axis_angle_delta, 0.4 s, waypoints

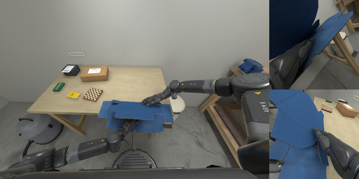R 411 -161 883, -38 9 -92, 30 95 -3, 31, tips 58 103 74, 26 144 96, 4 154 102, -18 145 97, -39 121 88. L 323 4 809, 36 -20 -91, -79 46 -41, 29, tips 56 -104 74, 27 -143 97, 4 -153 102, -18 -144 98, -40 -121 87. Base. Head -1 48. Camera 67 -3 1480, 67 -1 -74, -2 -100 0

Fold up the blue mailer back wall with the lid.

right position: -0.6 0.1 -1.9; rotation: -0.33 -0.93 0.13 12.4; gripper: 2.9; thumb: -0.2 0.1 0.0; index: 0.2 -0.3 0.1; middle: 0.0 -0.1 0.0; ring: 0.0 0.0 0.1; little: -0.1 0.2 -0.2
left position: -0.5 0.5 -1.7; rotation: 0.38 0.92 0.10 5.1; gripper: 1.4; thumb: 0.0 0.0 0.0; index: -0.1 0.7 0.7; middle: 0.0 1.4 1.3; ring: 0.1 1.0 1.0; little: 0.0 0.0 -0.1
base: 0.0 0.0 0.0
